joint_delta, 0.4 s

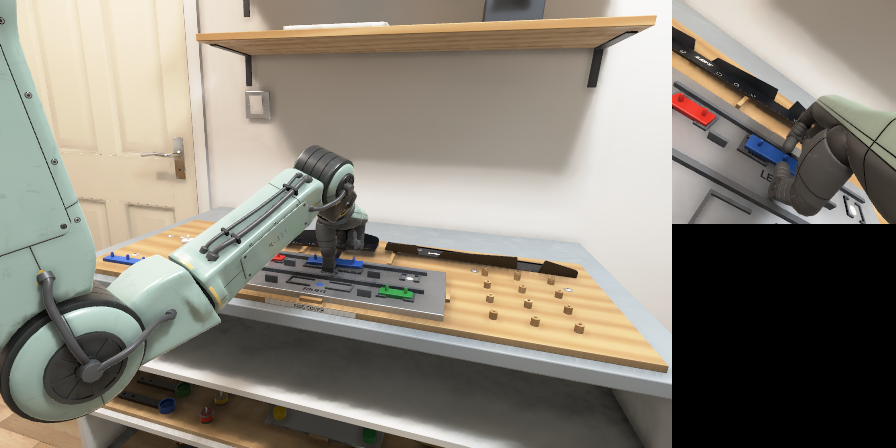R joints -15 2 113 20 -71 -21, 561 222 35, 14 16 -98, 77 60 21, 7, tips 22 37 129, 24 73 130, 8 54 76, -14 52 68. Torso joints 658. Base. Camera 157 -350 312, 55 79 -27, 82 -57 3

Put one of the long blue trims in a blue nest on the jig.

R497496498498502503493t501505498i501496498m500499500r500500500
